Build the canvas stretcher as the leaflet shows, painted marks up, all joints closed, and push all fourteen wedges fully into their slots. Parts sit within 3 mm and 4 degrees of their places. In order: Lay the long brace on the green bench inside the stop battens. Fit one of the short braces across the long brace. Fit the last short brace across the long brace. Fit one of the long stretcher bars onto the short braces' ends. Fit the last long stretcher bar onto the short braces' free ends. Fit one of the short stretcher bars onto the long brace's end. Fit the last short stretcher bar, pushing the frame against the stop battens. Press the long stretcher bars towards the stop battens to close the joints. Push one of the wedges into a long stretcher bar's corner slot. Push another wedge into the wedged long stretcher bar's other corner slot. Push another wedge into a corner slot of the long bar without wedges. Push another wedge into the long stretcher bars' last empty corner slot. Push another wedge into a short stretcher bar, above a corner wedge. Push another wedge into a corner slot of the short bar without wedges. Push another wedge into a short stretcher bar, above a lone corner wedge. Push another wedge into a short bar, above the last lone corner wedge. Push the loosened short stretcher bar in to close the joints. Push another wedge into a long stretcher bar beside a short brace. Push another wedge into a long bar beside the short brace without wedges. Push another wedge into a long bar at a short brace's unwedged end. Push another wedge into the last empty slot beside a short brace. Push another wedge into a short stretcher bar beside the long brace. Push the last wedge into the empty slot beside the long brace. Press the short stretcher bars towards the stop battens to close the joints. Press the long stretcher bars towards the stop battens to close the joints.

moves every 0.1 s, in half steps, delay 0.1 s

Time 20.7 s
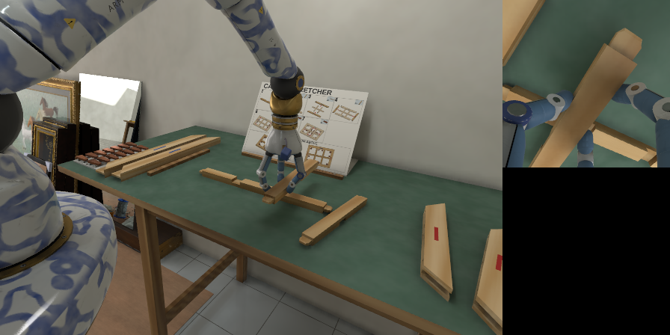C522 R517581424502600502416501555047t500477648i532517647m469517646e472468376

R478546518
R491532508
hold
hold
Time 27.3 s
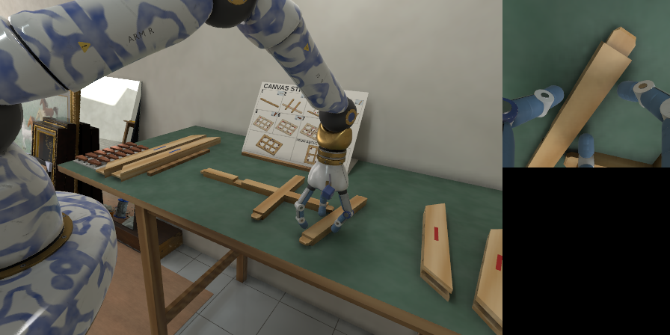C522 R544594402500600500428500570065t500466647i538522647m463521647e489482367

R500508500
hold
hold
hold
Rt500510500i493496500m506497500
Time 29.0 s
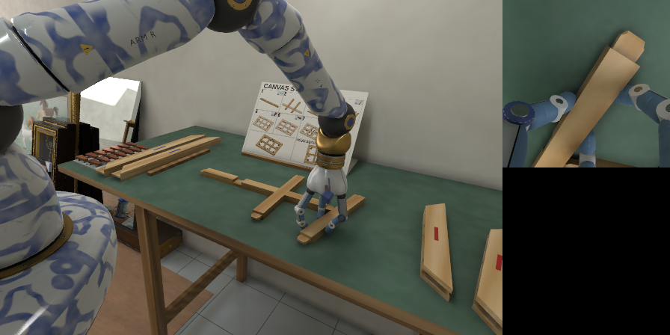C522 R544596402500600500428500570047t500479647i532519646m469519646e489484367

R497440500
R487426507
R474432519500498500500
R449456540500494500500
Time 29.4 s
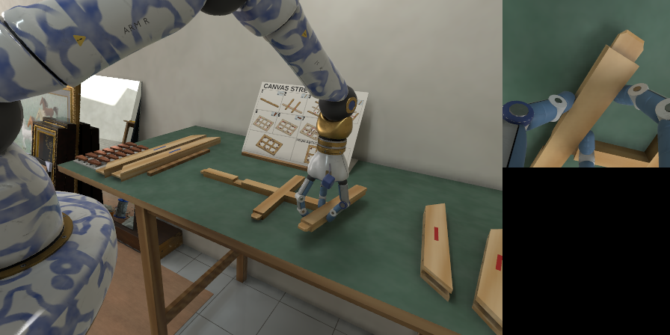C522 R542584403500600500428500570047t500479648i532519646m468519647e485475366

R428482555500492500500
R412496567500490500500e452472537
R406498569501490499500
R403498569501490499500
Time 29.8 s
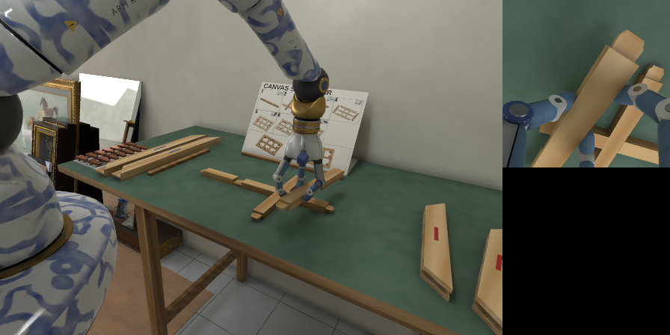C522 R528580414501600500425500566047t500479648i532519646m468519647e478470371

R405500571501490499500
R407500571501490499500
R406500569501490501500
R410498565501490501500
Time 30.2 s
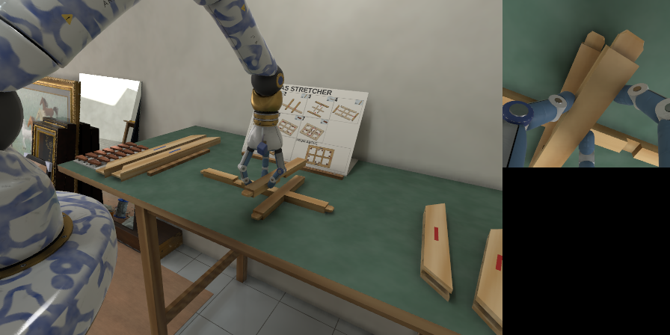C522 R508580429502600501420501560047t500479648i532519646m468519647e467466379

R418500561503492500500
R428504555501492499500
R442512544500494500500
R462532530501496501500
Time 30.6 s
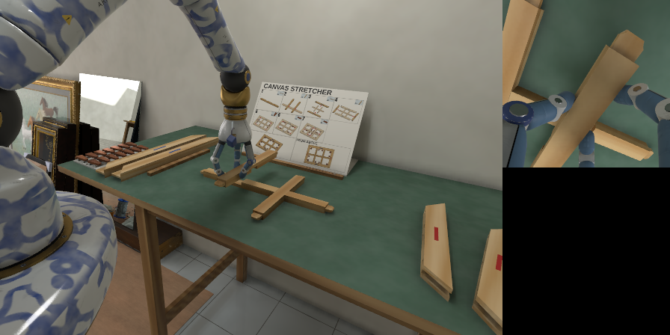C522 R489580442502600502416501555047t500479648i532519646m468519647e459466385

R481546515503498500500
R493532504
hold
R501500499500500500500
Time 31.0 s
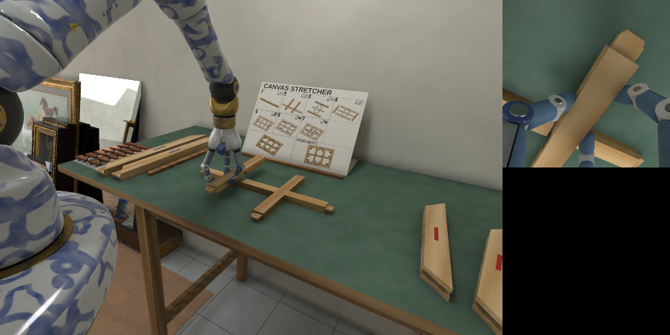C522 R484588446502600502415500553047t500479648i532519646m468519647e458470390

hold
hold
R496512498506500495500
R492524500510500490500
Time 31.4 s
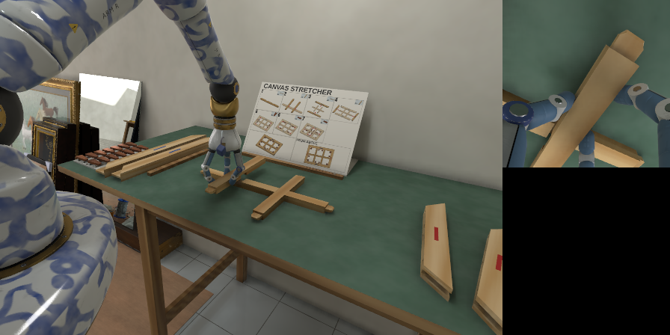C522 R484588446502600503415500553047t500479648i532519646m468519646e458470390

R493522501509500492500
R497516500
R501508501
R504502504
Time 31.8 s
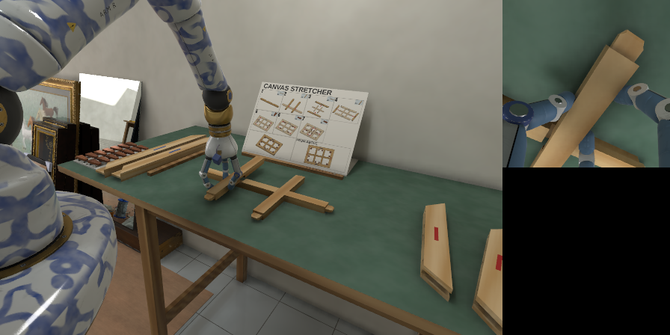C522 R483593446506600507415501553047t500479648i532519646m468519646e456471391

R504500504
R504498504499500501500
R503496503496500507500
R503496503495500513500
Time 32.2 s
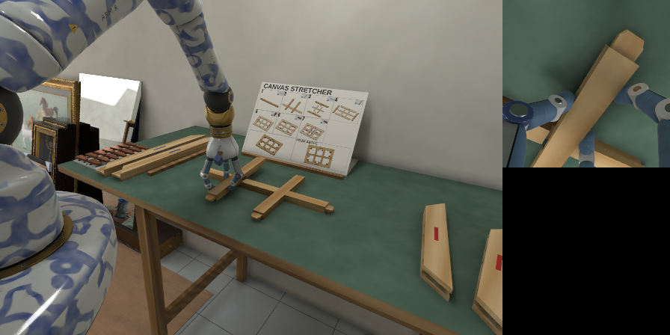C522 R484593447506600507415501553047t500479648i532519646m469519647e457472391

R501498501498498518500
R503500500501498521500
R504502499504500518500
R503504497505500514500
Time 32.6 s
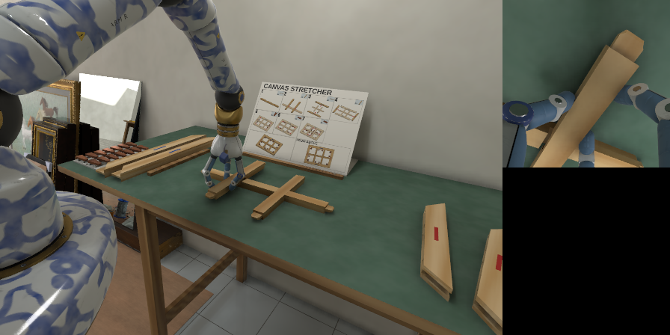C522 R484593448494600505415492552047t500479648i532519646m468519647e464475390

R503504497
R504500496
R504500496
R504500496
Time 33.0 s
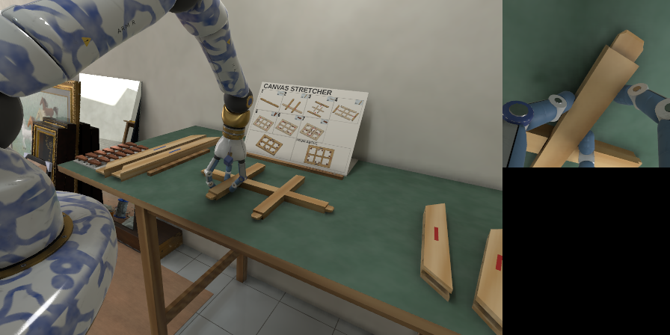C522 R484593447487599507416486552047t500479648i532519646m468519647e468476387

R503502497496500493500
R500504500491500484500
R496506504488500481500
R496506504489500483500
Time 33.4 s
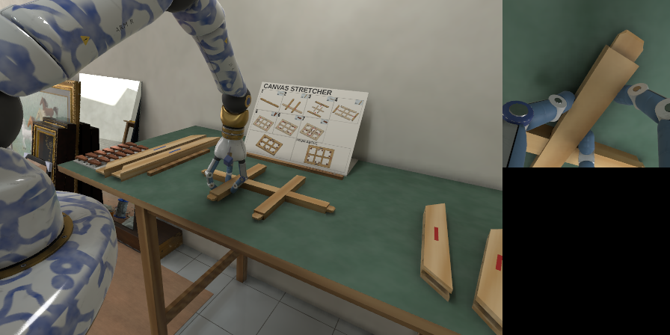C522 R485594446493600503415492552047t500479648i532519646m468519646e465476390

R499506501
R500508500499500496500
hold
hold
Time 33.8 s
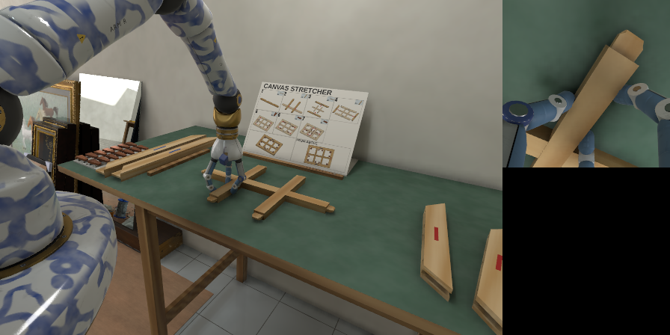C522 R485596447500600499415501552047t500479648i532519646m469518646e460477393

hold
R499500499t500487499i508505500m492505500
Rt500490497i512507500m488507500
Rt500492496i512508500m487508500
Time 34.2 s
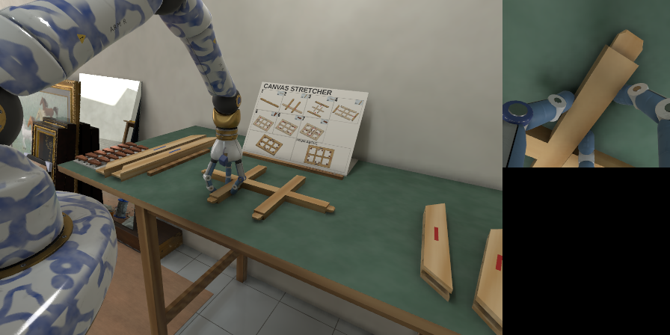C522 R485596447501600499415501552054t500474647i534520646m466520646e460477394

Rt500489499i505504500m495503500
Rt500494502i498498500m502499500
Rt500498502i495496500m507496500
Rm505497500
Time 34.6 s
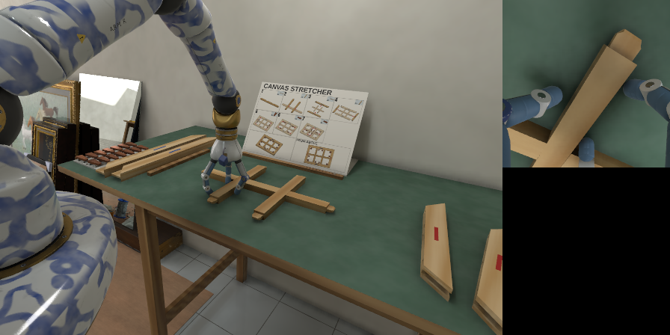C522 R485596447501600499415501552072t500463646i541524646m459524647e460477394

Rt500502501
hold
Rt500501500
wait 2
R500476500
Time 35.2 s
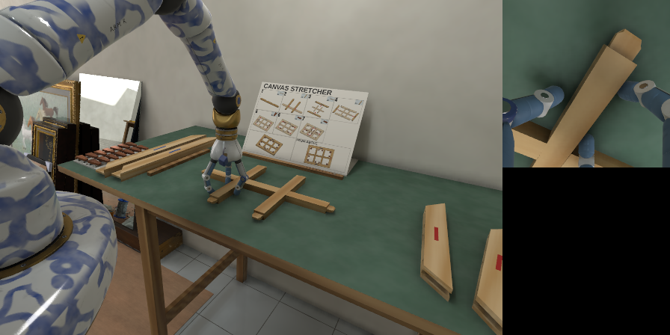C522 R485596447501600499415501552064t500466646i538522646m463522647e460477394

R500450500
R500436500
R500438500
R500460500
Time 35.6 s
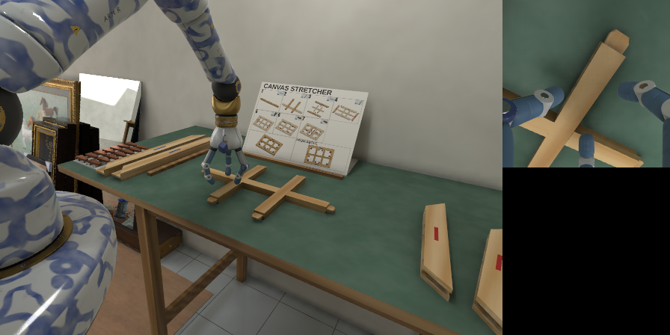C522 R485584447501600499415501552064t500466646i538522646m463522647e458470390

hold
hold
hold
hold
B504503494
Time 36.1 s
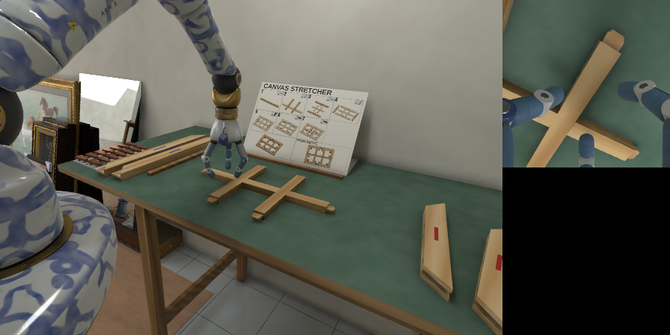C522 R485582447501600499415501552064t500466646i538522646m463522647e458469389

B512507484
B520512472
B527516462
B532519454
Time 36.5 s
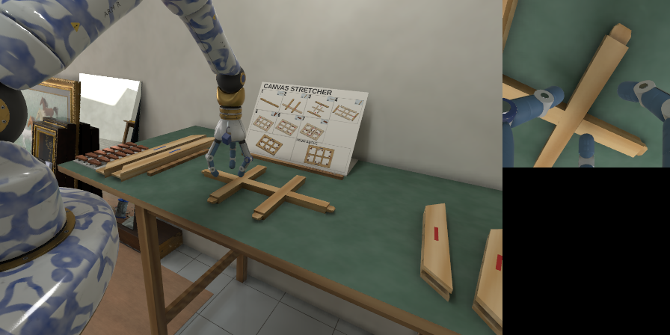C522 R490582449501600499418501557064t500466646i538522646m463522647e460469394

B537521448
B540523443
B541523443
B540522444
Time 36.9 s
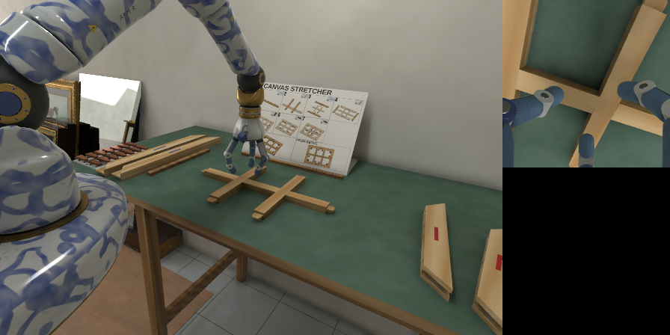C522 R504582454500600499428501570064t500466646i538522646m463522647e466469405

B537521449
B532519455
B526515464
B518511474
